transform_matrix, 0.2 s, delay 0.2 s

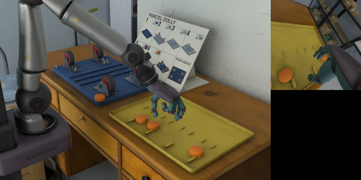R 403 -276 96, -1 1 -100, 67 -75 -1, 55, tips 15 12 125, 24 82 125, 6 82 125, -10 40 66, -21 40 59. Base. Camera -258 -977 661, 54 71 -44, 80 -60 0
matrix: 0.746 0.666 -0.006 0.403 0.666 -0.746 0.011 -0.276 0.003 -0.012 -1.000 0.096; gripper: 0.055; thumb: 0.015 0.012 0.125; index: 0.024 0.082 0.125; middle: 0.006 0.082 0.125; ring: -0.010 0.040 0.066; little: -0.021 0.040 0.059
base: 0.000 0.000 0.000

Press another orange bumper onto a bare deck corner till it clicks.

matrix: 0.690 0.724 0.000 0.420 0.724 -0.690 -0.001 -0.391 -0.001 0.001 -1.000 0.069; index: 0.024 0.082 0.126; little: -0.022 0.040 0.059
